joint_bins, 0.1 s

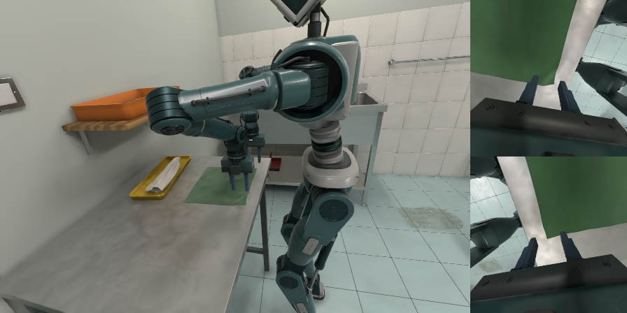R joints 86 32 -123 130 62 -67 14, 268 -111 881, 1 0 -100, 100 3 1, 46. L joints 90 31 -127 130 64 -63 18, 270 117 881, 0 0 -100, -100 -4 0, 40. Torso joints 473. Base. Camera 55 773 1330, 29 -86 -42, -96 -27 -10

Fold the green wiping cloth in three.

127 128 128 125 130 130 124 87 126 128 127 126 126 129 127 74 128 128 128 128
